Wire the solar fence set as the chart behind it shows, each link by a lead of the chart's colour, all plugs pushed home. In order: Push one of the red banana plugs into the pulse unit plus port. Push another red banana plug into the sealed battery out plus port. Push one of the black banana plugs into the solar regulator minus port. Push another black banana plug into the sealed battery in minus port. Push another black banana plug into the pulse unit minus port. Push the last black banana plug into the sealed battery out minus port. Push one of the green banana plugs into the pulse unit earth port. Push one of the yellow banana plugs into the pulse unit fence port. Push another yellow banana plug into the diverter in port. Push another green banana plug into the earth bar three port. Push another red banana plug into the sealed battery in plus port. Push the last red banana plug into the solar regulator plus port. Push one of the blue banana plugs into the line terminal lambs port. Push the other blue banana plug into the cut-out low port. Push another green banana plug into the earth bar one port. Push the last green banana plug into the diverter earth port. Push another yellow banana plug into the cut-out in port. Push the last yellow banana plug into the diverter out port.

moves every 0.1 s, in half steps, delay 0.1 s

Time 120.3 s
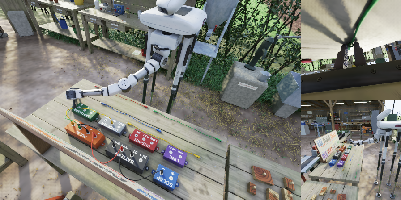C545 R362710460469569565410500457016e466661446

hold
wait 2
R500490500
R500472500498500500500
R500450498490504497500
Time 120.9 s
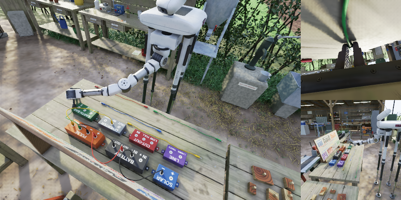C545 R362710460469570565410500457012e466661445

R504438497477512493500
R510428499464520489500
R518424499456524488500e479420495
R530424496452526489500e490416487
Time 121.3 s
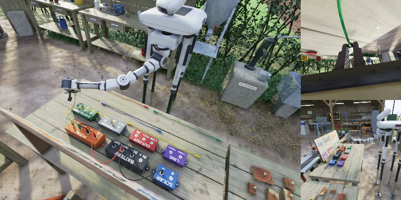C545 R363697460479582553406498466012e465652444

R541428492452526489500e500426484
R557442490452526491500e520442471
R569456488452526493500
R580476483451526495500
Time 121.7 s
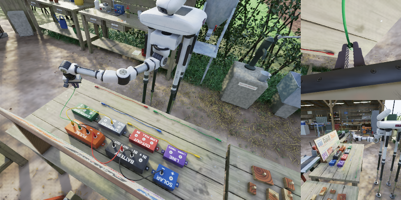C545 R372683458492597525401496485012e465637440

R581490476451526495500
R571504458453526497500e543466464
R554510440453526499500
R530514423454524502500
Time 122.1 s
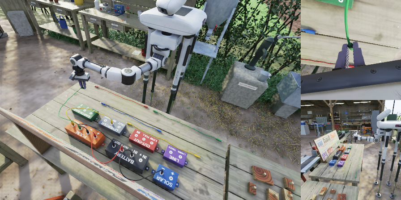C545 R387681452496600492400496505012e475630431

R507516418452524505500
R488520415452526507500e513480492
R478520416453526509500e509482495
R473516425453526511500e506484497
